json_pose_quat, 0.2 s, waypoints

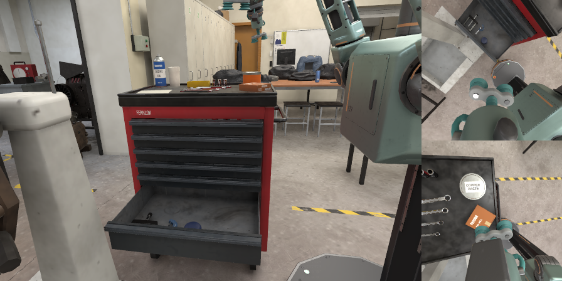R 386 -579 808, -18 -36 -92, -95 -17 25, 40. L 452 -14 846, 5 -10 -99, -87 -49 1, 40. Camera 401 677 728, 17 -93 -32, -98 -17 -3
{"right": {"position": [0.386, -0.579, 0.808], "rotation": [0.200, 0.763, -0.613, 0.042], "gripper": 0.040}, "left": {"position": [0.452, -0.014, 0.846], "rotation": [0.034, 0.863, -0.502, 0.046], "gripper": 0.040}}

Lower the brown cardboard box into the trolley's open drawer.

{"right": {"position": [0.375, -0.570, 0.735], "rotation": [0.161, 0.855, -0.478, 0.116]}, "left": {"position": [0.451, -0.015, 0.846]}}
